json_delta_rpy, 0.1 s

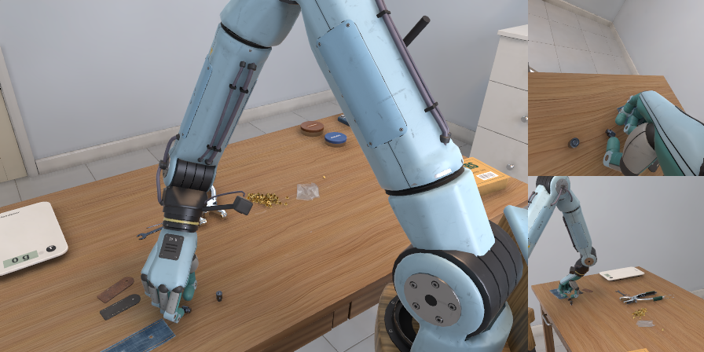R 645 -97 10, 0 0 -100, 3 100 0, 11, tips 17 28 106, 18 65 108, 6 43 74, -10 40 66, -21 39 60. Camera 395 399 581, 18 -85 -50, -98 -21 0

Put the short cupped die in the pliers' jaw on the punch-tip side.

{"arm": {"position": {"x": 0.3, "y": -0.7, "z": -1.0}, "rotation": {"roll": 0.0, "pitch": 0.0, "yaw": -0.5}}}
